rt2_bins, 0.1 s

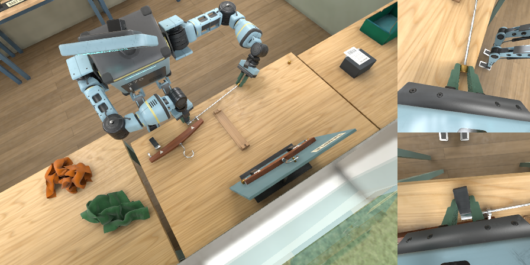R 395 103 13, 0 0 -100, -22 97 0, 26. L 345 475 16, 14 -62 -77, -97 -23 1, 17. Base. Camera 1022 20 1074, -43 9 -90, 44 89 -12

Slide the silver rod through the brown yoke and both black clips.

0 128 129 128 128 128 128 253 128 128 128 128 128 128 231 128 128 128
